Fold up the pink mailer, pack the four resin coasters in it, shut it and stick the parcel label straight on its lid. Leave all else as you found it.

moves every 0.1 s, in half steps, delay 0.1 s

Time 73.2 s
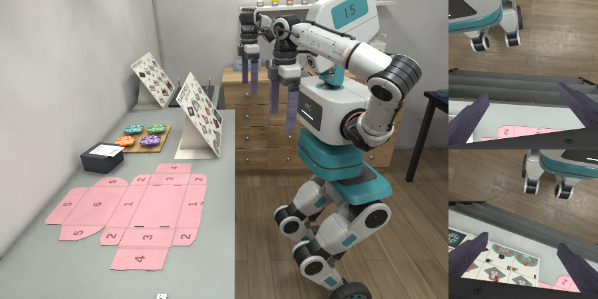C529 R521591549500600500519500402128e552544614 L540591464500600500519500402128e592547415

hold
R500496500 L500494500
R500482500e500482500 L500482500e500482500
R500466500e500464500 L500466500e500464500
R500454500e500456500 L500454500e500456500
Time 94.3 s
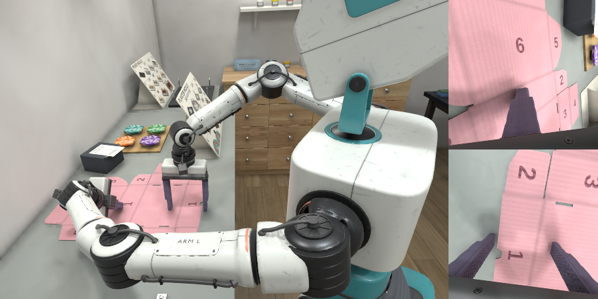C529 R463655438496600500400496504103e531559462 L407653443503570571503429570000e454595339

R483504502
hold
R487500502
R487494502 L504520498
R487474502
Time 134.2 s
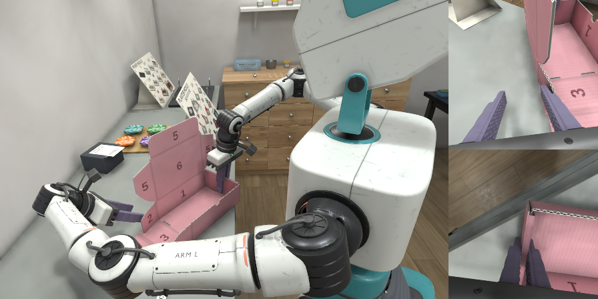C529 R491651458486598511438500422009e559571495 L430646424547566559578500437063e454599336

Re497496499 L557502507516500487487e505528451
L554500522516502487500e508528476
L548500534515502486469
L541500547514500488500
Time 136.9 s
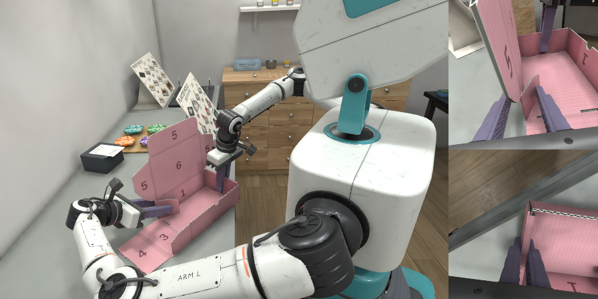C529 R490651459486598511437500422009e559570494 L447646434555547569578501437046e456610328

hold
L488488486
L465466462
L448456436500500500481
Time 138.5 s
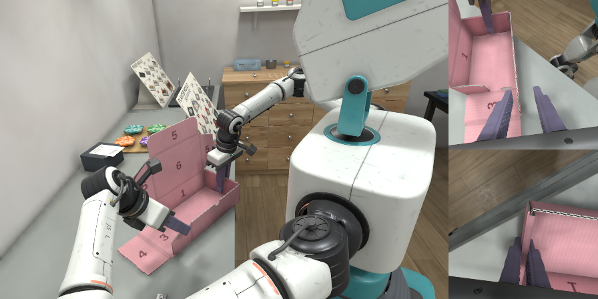C529 R491651458486598511437500422009e559570494 L469631391534583544578501438039e462589289

L524572486485502510500
L497576499491502504530
L480564505495500503500
L469540513
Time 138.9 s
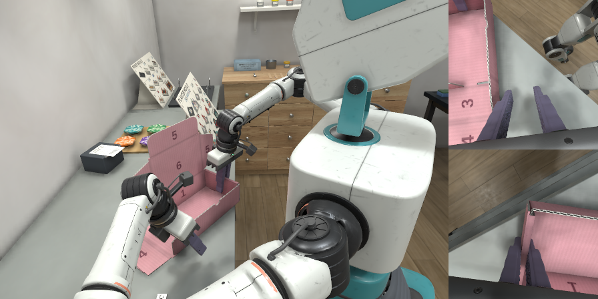C529 R491651458486598511437500422009e560570494 L475644387526591533578500438039e462591290

L461516524
L462504535
L470500546
L484498553499500503500
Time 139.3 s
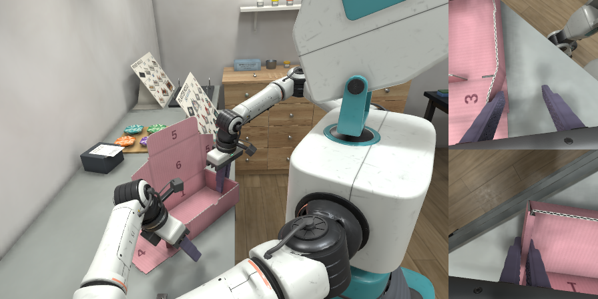C529 R490651459486598512436500423009e559570494 L468649392526591532578500438068e459594295

L498500555
L512500552501500502488
L524500548
L533500544500500500463
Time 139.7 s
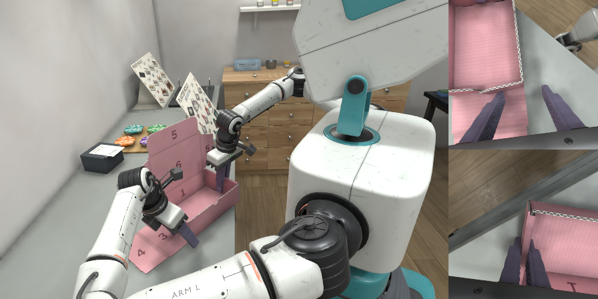C529 R490651459486598512436500423009e559570494 L467649403525591532578500437069e455595307

L539500539
L536500527
hold
L504500503502500499500
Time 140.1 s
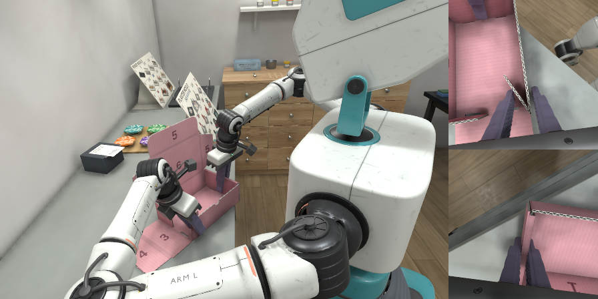C529 R491651459486598511437500422009e560570495 L475649411525592531578500437032e454596315

hold
L500500500500500500468
L500500500500500500500
hold
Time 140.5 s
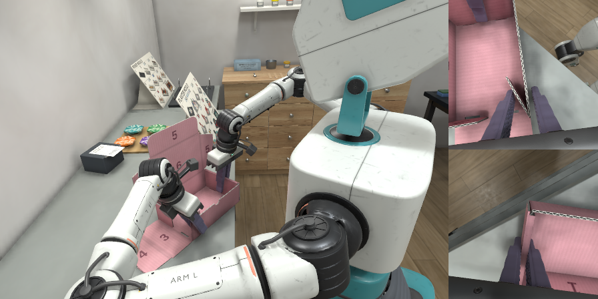C529 R491651458486598511437500422009e560570495 L475649411525591532578500438032e454596315

hold
hold
hold
hold
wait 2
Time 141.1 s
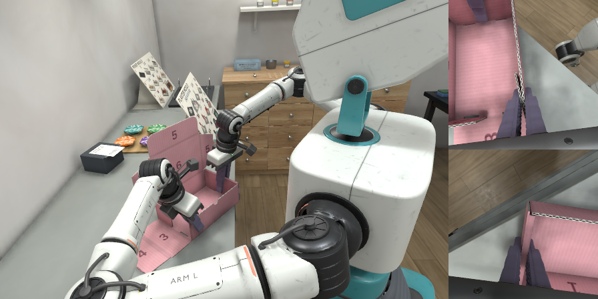C529 R491651459486598511437500423009e560570494 L475649411525591532578501438007e454596315

hold
L501502502
hold
hold
L500500500500500500500
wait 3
L498500501500502500538
hold
hold
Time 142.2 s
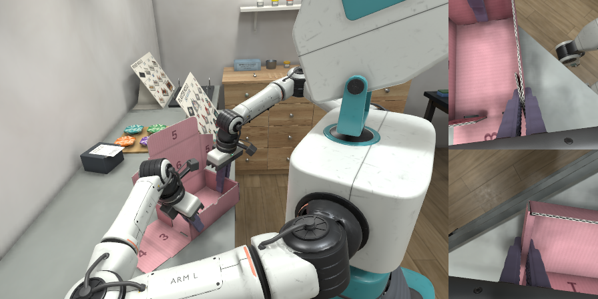C529 R491651459486598511437500423009e560570494 L475649411524591532579501438007e454596315

hold
hold
hold
hold
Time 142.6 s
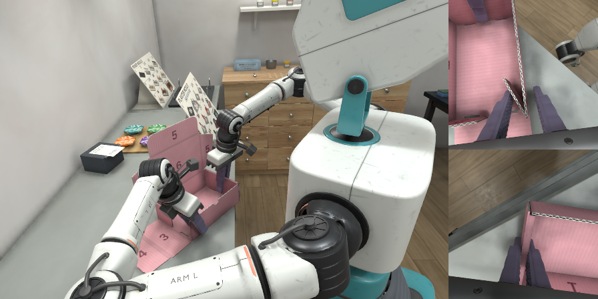C529 R491651458486598511437500422009e560570494 L475649411524591532578501438045e454596315

hold
L498488496502502499500
L493456490505506497500
L486426485508510498500
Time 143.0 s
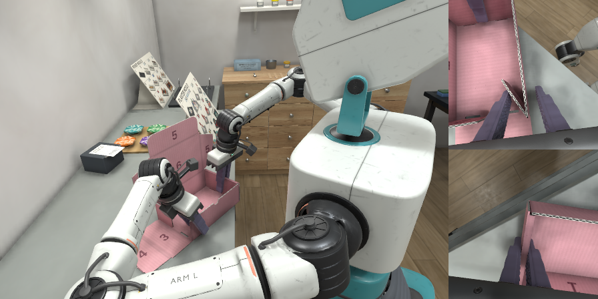C529 R491651458486598511437500422009e560570494 L475648411525591533578501437045e454596314

L481416480510510497500
L472428476511514499460
L453464468515520504460
L434494461519526506460
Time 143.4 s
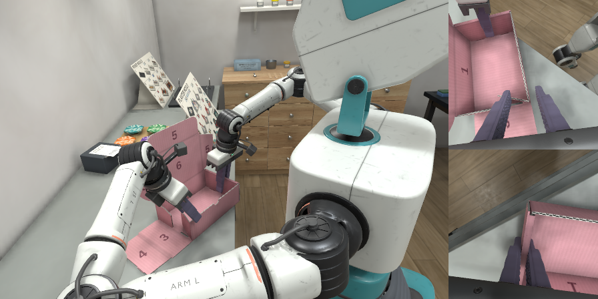C529 R491651458486598511437500422009e560570494 L471632407529588537572505431045e454591309

L428508458521528505500
R503508501497500499500 L426508459521526507460
R503508501493500504500 L426506459521526510478
R504506503488502508500 L425504457521528510500
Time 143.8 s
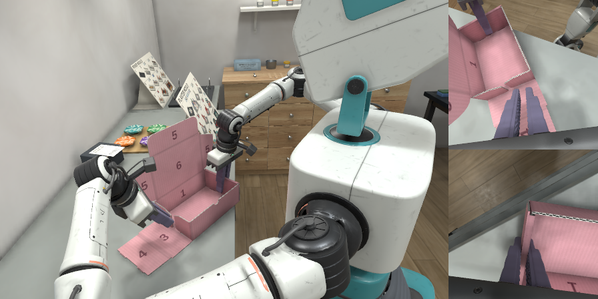C529 R491651458485598511437499422009e560570495 L456631398533583545557520420001e458594299

R504506503485500510500 L426504459520528508500
R503506501487500506500 L428508458520528508500
L429508461521528510500
L437520464519528511500
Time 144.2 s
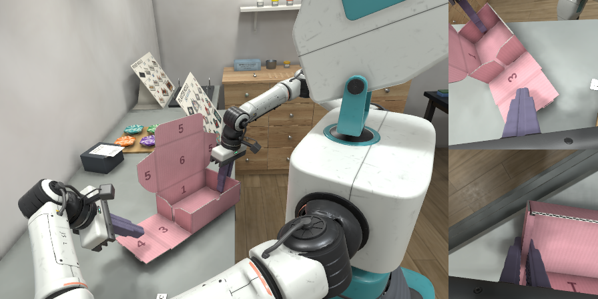C529 R491651459479598502438488423009e567573498 L439632388538578550538536415000e459595297

R503506501499500498500 L450544471516528514500
L470566484512526519500e498516510
L489582496507524519500e501518506
L506574513504518518500
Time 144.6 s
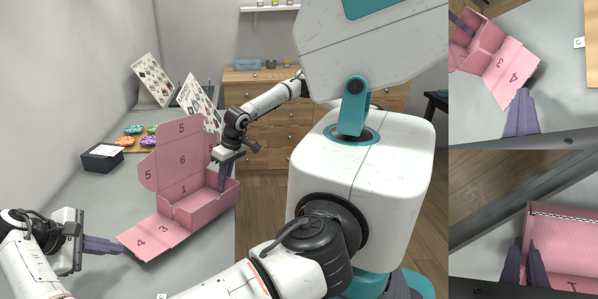C529 R491651459478598502438488423009e567573499 L429641382541575551516549415000e458599299

L523546529501510511500
L529516535
hold
L504500504
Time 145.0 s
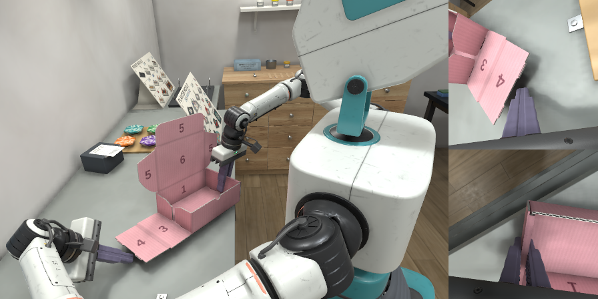C529 R491651459478598502437488423009e567573499 L432652387539578549504552415000e459602300

hold
hold
hold
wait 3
L508478512506512508513
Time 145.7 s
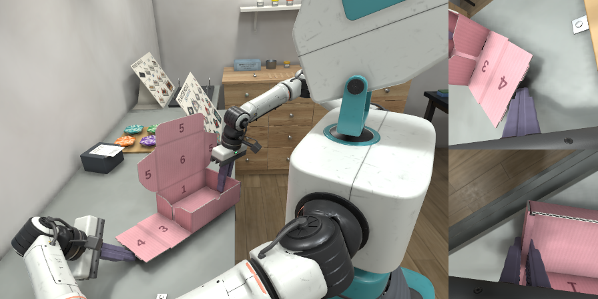C529 R491651459478598502437488423009e567573499 L433651388539578549505552415000e459602300

L519458524513524516538
R499508498502500495500 L526452530513530518500
R498508496509500491500 L527458527513530521500
R498508496512500487500 L521466523512528523500
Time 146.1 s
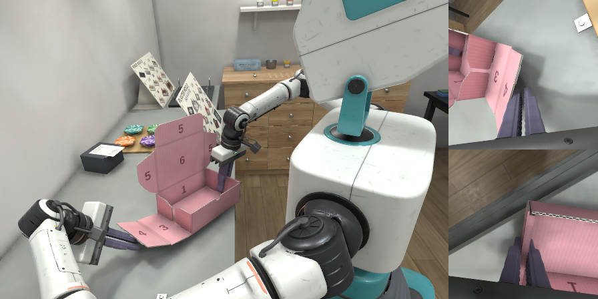C529 R491651459480598505437491423009e566572498 L437643392539578549484558420016e458601301

R498508496511500490500 L518470522512524525530
R501508497505500493500 L520474526512524525500
L520476530512524525507
L526478538512522523500
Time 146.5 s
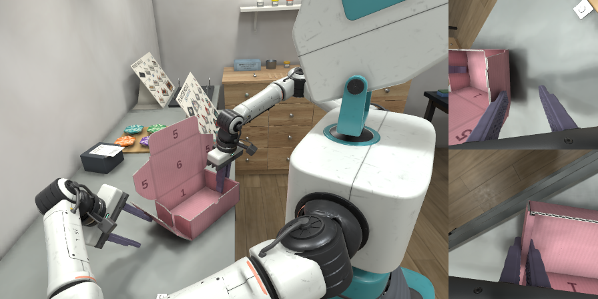C529 R491651458485598511438499422009e560570495 L441637397533581549458559431064e458599301

L531484545512518519500
L537490551510512515500
L538496553508506512492
L537502551505502506500
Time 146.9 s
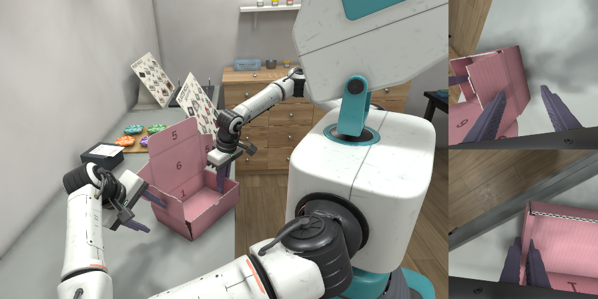C529 R491651458486598511438500422009e560570495 L448634407527581552443557441064e457599304

L537508547504500503487
L534514541498500505500e493498526
L531518536491500509500
L521520525482496513500
